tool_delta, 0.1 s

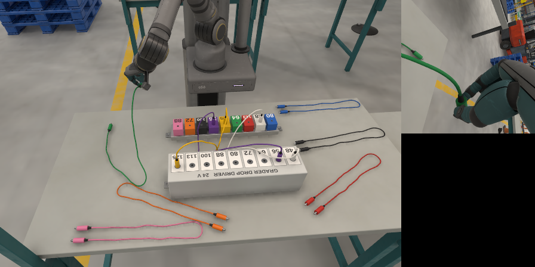R -202 510 719, 13 93 34, -92 -2 39, 1, tips 11 30 104, 13 51 105, 5 38 53. Base. Camera 748, -1 72 69, 100 1 0

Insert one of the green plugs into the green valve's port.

R468434496505515512499t503517493i503483493m500500500 B500500500
